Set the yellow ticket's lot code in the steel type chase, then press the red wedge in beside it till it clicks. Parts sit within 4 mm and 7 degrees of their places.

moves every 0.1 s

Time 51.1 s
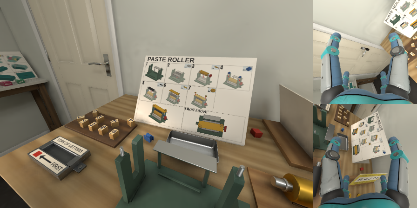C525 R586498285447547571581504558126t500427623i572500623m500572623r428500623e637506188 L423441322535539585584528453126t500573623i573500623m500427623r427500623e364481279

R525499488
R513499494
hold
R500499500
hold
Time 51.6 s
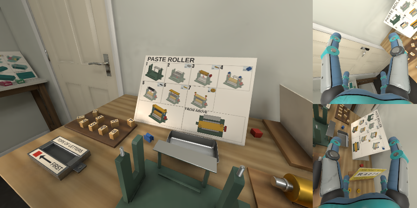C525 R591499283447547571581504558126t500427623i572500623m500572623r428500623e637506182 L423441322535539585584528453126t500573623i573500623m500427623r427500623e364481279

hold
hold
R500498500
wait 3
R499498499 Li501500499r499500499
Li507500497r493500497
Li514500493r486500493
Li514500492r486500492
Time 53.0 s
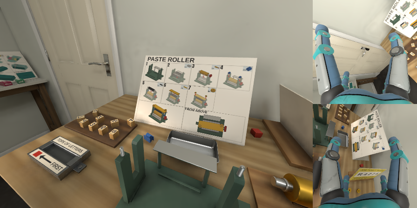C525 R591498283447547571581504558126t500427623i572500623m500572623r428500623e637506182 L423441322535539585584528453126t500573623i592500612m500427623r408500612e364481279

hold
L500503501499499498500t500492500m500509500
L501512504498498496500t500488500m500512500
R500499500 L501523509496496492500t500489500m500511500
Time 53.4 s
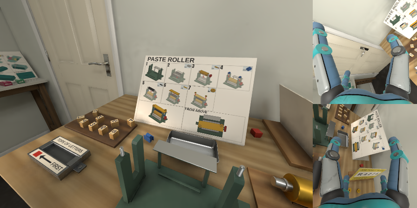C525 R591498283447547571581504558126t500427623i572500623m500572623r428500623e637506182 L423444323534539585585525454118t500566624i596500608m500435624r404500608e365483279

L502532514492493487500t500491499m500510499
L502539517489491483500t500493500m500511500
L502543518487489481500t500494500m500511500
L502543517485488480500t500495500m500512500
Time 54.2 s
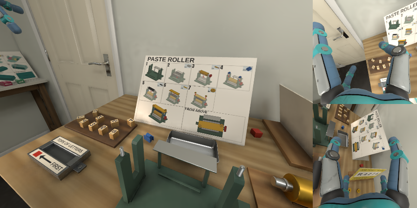C525 R591498283447547571581504558126t500427623i572500623m500572623r428500623e637506182 L425478337532556577593464488074t500548623i596500608m500460623r404500608e369507277

L502533514482485485500t500492500m500511500e498502496
L502532513482484486500t500491500m500505500
L502531513482483486500t500488500m500504500
L502531513481483487500t500488500
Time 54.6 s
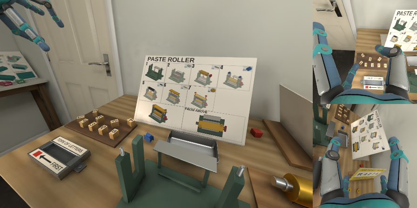C525 R591498283447547571581504558126t500427623i572500623m500572623r428500623e637505182 L426493343528569567581445522055t500537623i596500608m500469623r404500608e370508278

L502531513481482488500t500490497i498500502m500517494r502500502
L502530512482481490500t500497500i501500500m500501500r499500500e502496506
L502530512482481491500t500499500e502494507
L501530513482480492500
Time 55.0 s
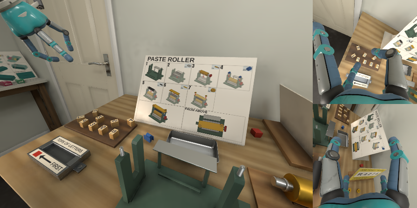C526 R591498283447547571581504558126t500427623i572500623m500572623r428500623e637506182 L426505348524580554563444554039t500529622i596500608m500477621r404500608e373508281

L502531513482480493500e509500512
L503531513482480495500e508495513
L502532513482478496500e512499515
L502533514483478497500e514499516
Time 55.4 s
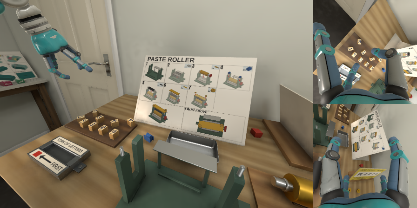C525 R591498283447547571581504558126t500427623i572500623m500572623r428500623e637506182 L427522355518592535533461586044t500529623i595500609m500471623r405500609e377508287

L503535514483478498500e515498517
L502536515483477500500
L502538515484477502500
L503539514485479503500
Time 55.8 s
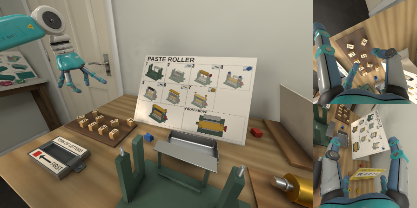C526 R591498283447547571581504558126t500427623i572500623m500572623r428500623e637506182 L428539361510598515500485599044t500529623i595500609m500471623r405500609e386509295

L503539513486481503500
L502533511491486503500
L501526507496493502500
L500516503499498501500
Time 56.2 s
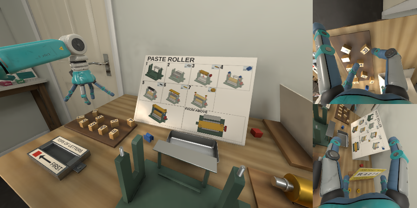C526 R591498283447547571581504558126t500427623i572500623m500572623r428500623e637505182 L429554366505600501479500598044t500529623i595500609m500471623r405500609e396512300

hold
hold
hold
hold
hold
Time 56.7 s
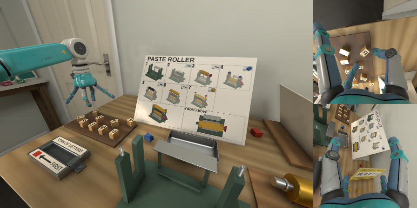C526 R591498283447547571581504558126t500427623i572500623m500572623r428500623e637505182 L429556366505600501479500598044t500529623i595500609m500471623r405500609e396512300

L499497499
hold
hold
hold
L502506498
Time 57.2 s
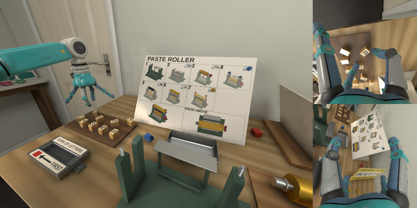C526 R591498283447547571581504558126t500427623i572500623m500572623r428500623e637506182 L429555366505600501479500598044t500529623i595500609m500471623r405500609e396512300

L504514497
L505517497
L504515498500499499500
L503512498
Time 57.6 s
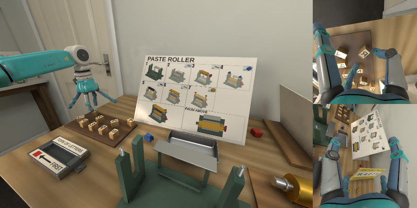C526 R591498283447547571581504558126t500427623i572500623m500572623r428500623e637506182 L430562365505600501479500598044t500529623i595500609m500471623r405500609e397515299

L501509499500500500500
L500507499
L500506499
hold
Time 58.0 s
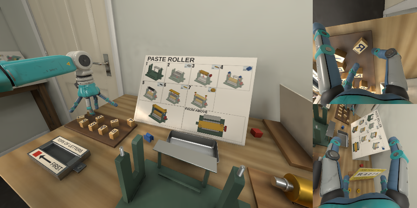C526 R591498283447547571581504558126t500427623i572500623m500572623r428500623e637506182 L431566365505600501478500598044t500529623i595500609m500471623r405500609e398516299

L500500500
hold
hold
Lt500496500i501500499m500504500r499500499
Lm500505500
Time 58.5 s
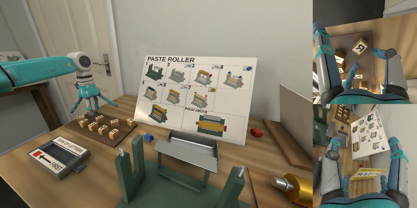C526 R591498283447547571581504558126t500427623i572500623m500572623r428500623e637505182 L431566365505600501479500598041t500527623i595500610m500473623r405500610e398516299

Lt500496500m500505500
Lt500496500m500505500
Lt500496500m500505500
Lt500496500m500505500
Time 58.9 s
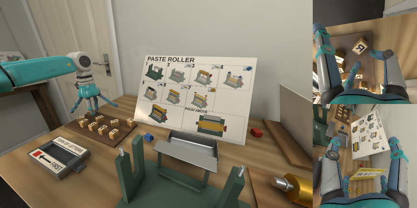C526 R591498283447547571581504558126t500427623i572500623m500572623r428500623e637505182 L431566365505600501479500598032t500523623i595500610m500478623r405500610e398516299

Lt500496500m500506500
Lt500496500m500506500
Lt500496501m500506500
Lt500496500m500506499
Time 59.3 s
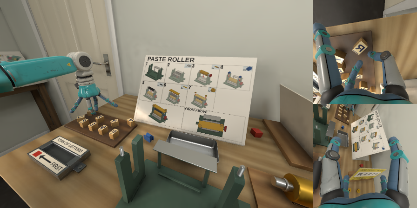C526 R591498283447547571581504558126t500427623i572500623m500572623r428500623e637505182 L431566365505600501479500598020t500518623i595500610m500485624r405500610e398516299

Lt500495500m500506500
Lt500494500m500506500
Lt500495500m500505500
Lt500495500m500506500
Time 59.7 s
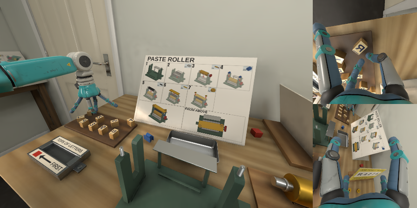C526 R591498283447547571581504558126t500427623i572500623m500572623r428500623e637505182 L431566365505600501479500598008t500511623i595500610m500491624r405500610e398516299

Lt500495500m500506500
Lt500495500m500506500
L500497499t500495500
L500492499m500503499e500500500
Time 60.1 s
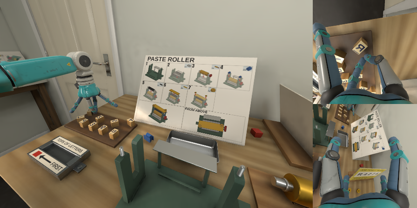C526 R591498283447547571581504558126t500427623i572500623m500572623r428500623e637506182 L431566365505600501479500598000t500507624i595500610m500495624r405500610e398516299

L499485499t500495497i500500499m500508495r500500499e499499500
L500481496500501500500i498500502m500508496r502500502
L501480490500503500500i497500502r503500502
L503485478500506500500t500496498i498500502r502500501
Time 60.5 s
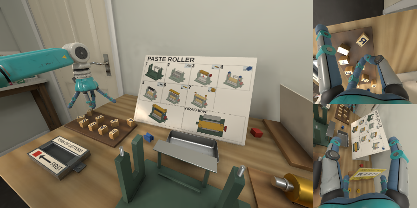C526 R591498283447547571581504558126t500427623i572500623m500572623r428500623e637505182 L431558362505600501482500598000t500506623i592500612m500496624r408500612e396515298

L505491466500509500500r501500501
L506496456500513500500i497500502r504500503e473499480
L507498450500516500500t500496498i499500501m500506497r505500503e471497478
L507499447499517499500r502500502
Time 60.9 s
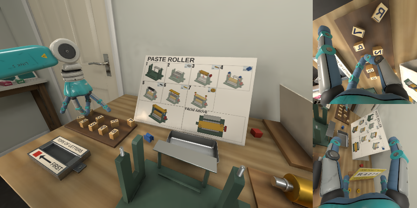C526 R591498283447547571581504558126t500427623i572500623m500572623r428500623e637505182 L434558342505600500503500600000t500506623i590500614m500496624r413500615e385515290

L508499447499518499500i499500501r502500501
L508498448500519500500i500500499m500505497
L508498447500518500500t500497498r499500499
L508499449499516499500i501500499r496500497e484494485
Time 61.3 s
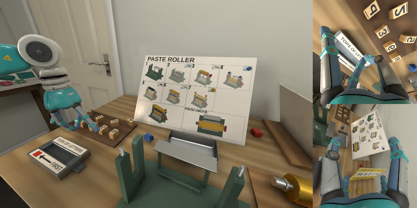C525 R591498283447547571581504558126t500427623i572500623m500572623r428500623e637506182 L438557319505600499529500596000t500506623i588500615m500496624r415500617e377515281

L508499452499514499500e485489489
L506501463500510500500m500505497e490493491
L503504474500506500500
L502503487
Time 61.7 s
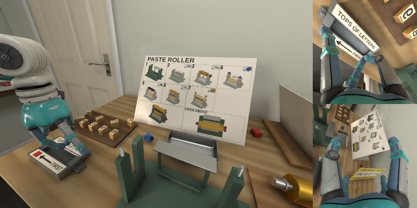C525 R591498283447547571581504558126t500427623i572500623m500572623r428500623e637506182 L440559305505600498542500591000t500506623i588500615m500497623r411500615e372513277

L501501496t500497498m500504497
L500499500
hold
L500497500t500498498i504500497r497500498
L500492500t500504500m500497500r497500497
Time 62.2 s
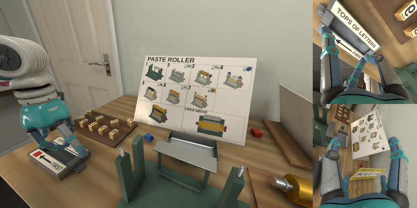C525 R591498283447547571581504558126t500427623i572500623m500572623r428500623e637506182 L440559304505600498542500591000t500506623i588500615m500496623r411500615e372513276

L499486502501499500500t500516501i506500495m500483501r494500495
L498482507503497500500t500523501i506500495m500474501
L497479512506496499500i505500495m500476500r495500496
L494479520512494498500i503500497
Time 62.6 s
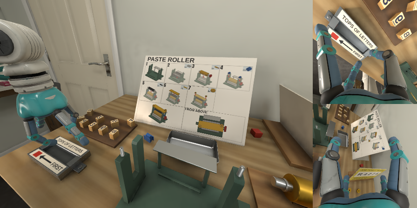C526 R591498283447547571581504558126t500427623i572500623m500572623r428500623e637506182 L440553307505600501539497592029t500523624i593500612m500481624r406500610e371510278

L492480528518492498500i503500497m500493500
L490483537524489497500
L488487543528487495500i503500497
L486493547526486495500t500499500i503500497
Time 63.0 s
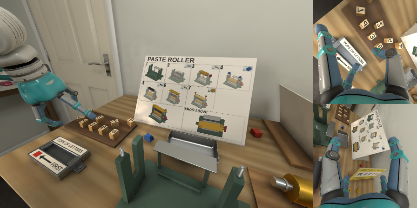C526 R591498283447547571581504558126t500427623i572500623m500572623r428500623e637506182 L436545324507593537523462590047t500530623i593500611m500470623r404500609e367506273

L486499549520485495500m500501500
L487505549508485494500
L487509549495486494500
L487512546483488496500
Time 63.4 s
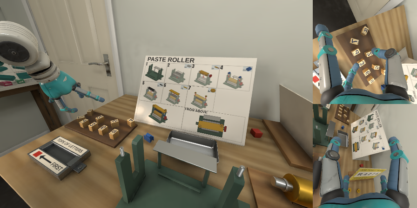C525 R591498283447547571581504558126t500427623i572500623m500572623r428500623e637506182 L430546346505587550499450587045t500529623i592500612m500471623r404500609e371511276

L488515542475489496500
L491516536474490496500
L492518530475491498500
L492520526477493499500
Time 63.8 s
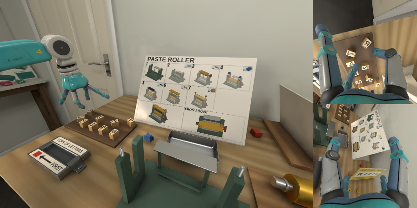C526 R591498283447547571581504558126t500427623i572500623m500572623r428500623e637506182 L425554362504599515483486598045t500529623i592500612m500471623r404500609e385511293

L494521519485495499500
L496521511493496499500
L497515504
hold
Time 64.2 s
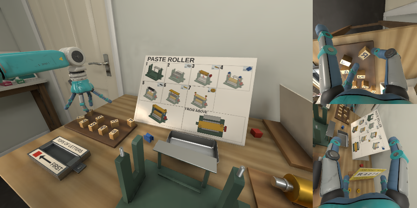C526 R591498283447547571581504558126t500427623i572500623m500572623r428500623e637506182 L424563367506600500478501598045t500529623i592500612m500471623r404500609e395511299

hold
hold
L499503499501499501500t500494500m500506500
L499508498
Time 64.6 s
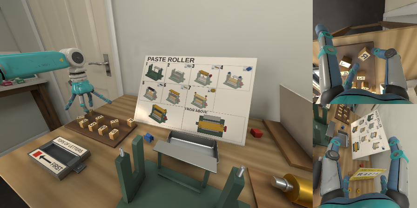C526 R591498283447547571581504558126t500427623i572500623m500572623r428500623e637506182 L423564367505600501477500597043t500528623i592500612m500472623r404500609e394512299

L500508498501500501500t500494500m500506500
L500504499t500494500m500506500
L500501500t500494500m500506500
Lt500494500m500506500
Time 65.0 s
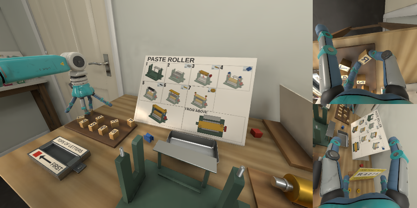C526 R591498283447547571581504558126t500427623i572500623m500572623r428500623e637506182 L423567367504600502477499597030t500521623i592500612m500478624r404500609e395513299

Lt500494500m500506500
L500498499t500497499m500504498
L500493499t500494497i502500498m500510495r502500501
L500486499t500493496i499500501m500512494r505500504
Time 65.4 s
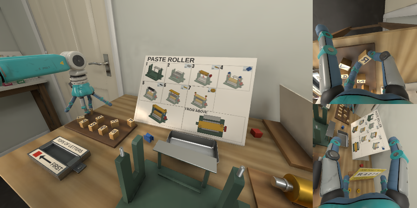C526 R591498283447547571581504558126t500427623i572500623m500572623r428500623e637506182 L423566367504600502477499597024t500518624i592500612m500480624r404500609e394513299

L500481498t500493496i496500503r505500504
L501480494500502500500t500491496i495500503m500512495r505500504e495498498
L504484484500504500500i495500503r505500504
L506490472500507500500i494500504r505500504
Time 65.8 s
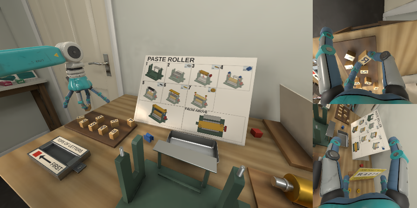C526 R591498283447547571581504558126t500427623i572500623m500572623r428500623e637506182 L425558362504600502482499598023t500518623i586500616m500481623r411500614e391511297

L508495463500510499500i494500503r506500504
L511498457499512499500
L512499454499514500500i495500503r505500503
L512498452500516500500i494500503r506500503
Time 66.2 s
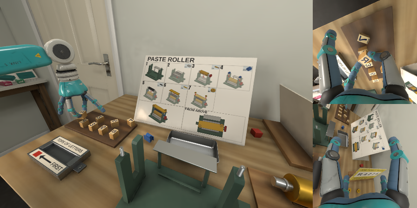C526 R591498283447547571581504558126t500427623i572500623m500572623r428500623e637506182 L430558343504600501501499600023t500518623i580500620m500481623r417500618e382513289

L512498452500517500500
L512499453499517499500r505500503
L513499452499516499500r505500502e489504483
L513498453500515500500
